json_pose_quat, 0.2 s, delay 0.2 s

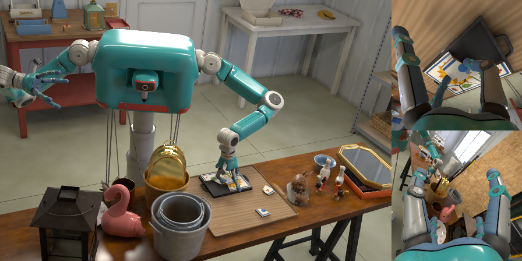R 352 -310 439, 20 98 -7, 98 -20 -5, 126, tips 0 -73 123, 72 0 123, 0 72 123, -72 0 123. L 330 382 62, -3 14 -99, 42 -90 -14, 37, tips 0 25 124, 93 0 111, 0 -25 123, -91 0 113. Base. Camera 1857 43 1215, -85 10 -51, 5 99 11
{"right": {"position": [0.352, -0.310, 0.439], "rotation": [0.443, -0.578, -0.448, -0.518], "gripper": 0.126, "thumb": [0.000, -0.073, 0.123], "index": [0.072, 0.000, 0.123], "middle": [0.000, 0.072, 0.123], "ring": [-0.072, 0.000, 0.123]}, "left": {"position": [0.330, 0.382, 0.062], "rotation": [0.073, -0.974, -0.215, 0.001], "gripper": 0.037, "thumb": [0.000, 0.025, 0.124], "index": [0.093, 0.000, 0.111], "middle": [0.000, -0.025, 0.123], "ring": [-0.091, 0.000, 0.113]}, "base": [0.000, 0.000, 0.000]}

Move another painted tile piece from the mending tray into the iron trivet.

{"right": {"rotation": [0.444, -0.578, -0.449, -0.518]}, "left": {"position": [0.346, 0.364, 0.043], "rotation": [0.083, -0.976, -0.204, -0.002], "gripper": 0.022, "thumb": [0.000, 0.022, 0.123], "index": [0.094, 0.000, 0.110], "middle": [0.000, -0.021, 0.122], "ring": [-0.091, 0.000, 0.112]}}
